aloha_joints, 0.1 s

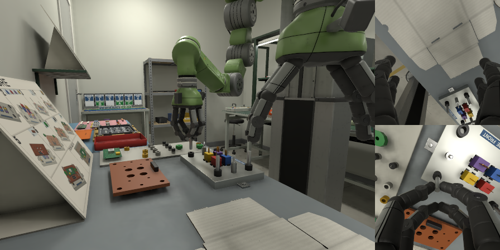R joints -31 -5 34 85 118 150 29, 417 3 93, 0 0 -100, -50 87 0, 4, tips 19 -10 146, 18 11 146, -18 7 144, -18 -4 144. L joints 32 -26 81 59 118 150 -128, 404 398 173, 0 0 -100, 83 -56 0, 126, tips 18 74 147, 18 -74 147, -18 -74 147, -18 74 147. Torso joints 768. Base. Camera 661 585 228, -38 -91 -16, -92 39 -1
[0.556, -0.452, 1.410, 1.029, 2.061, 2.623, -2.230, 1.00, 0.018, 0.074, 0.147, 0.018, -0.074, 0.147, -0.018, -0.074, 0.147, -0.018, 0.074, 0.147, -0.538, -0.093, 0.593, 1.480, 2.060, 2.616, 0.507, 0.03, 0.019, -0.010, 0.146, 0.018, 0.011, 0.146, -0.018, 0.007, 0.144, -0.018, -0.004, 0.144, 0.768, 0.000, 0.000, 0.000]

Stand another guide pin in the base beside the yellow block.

[0.557, -0.453, 1.410, 1.030, 2.061, 2.623, -2.231, 1.00, 0.018, 0.074, 0.147, 0.018, -0.074, 0.147, -0.018, -0.074, 0.147, -0.018, 0.074, 0.147, -0.538, -0.083, 0.555, 1.494, 2.099, 2.575, 0.543, 0.00, 0.019, -0.002, 0.143, 0.018, -0.001, 0.141, -0.018, 0.001, 0.142, -0.018, 0.001, 0.141, 0.768, 0.000, 0.000, 0.000]
